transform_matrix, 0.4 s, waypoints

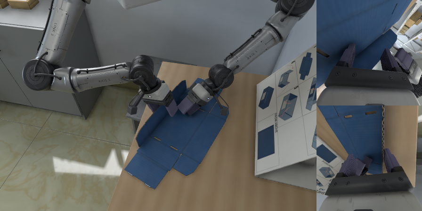R 391 -153 88, 29 27 -92, -80 -46 -39, 70. L 400 -66 45, 2 -80 -60, 28 -58 77, 67. Camera 869 -386 733, -59 26 -76, 44 90 -4
right matrix: 0.530 -0.796 0.294 0.391 -0.845 -0.464 0.267 -0.153 -0.076 -0.390 -0.918 0.088; gripper: 0.070
left matrix: 0.961 0.277 0.020 0.400 0.182 -0.576 -0.797 -0.066 -0.209 0.769 -0.604 0.045; gripper: 0.067

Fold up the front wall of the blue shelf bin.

right matrix: 0.523 -0.803 0.286 0.434 -0.851 -0.474 0.225 -0.129 -0.045 -0.361 -0.931 0.073
left matrix: 0.961 0.275 0.021 0.401 0.182 -0.574 -0.799 -0.066 -0.207 0.772 -0.601 0.034; gripper: 0.070
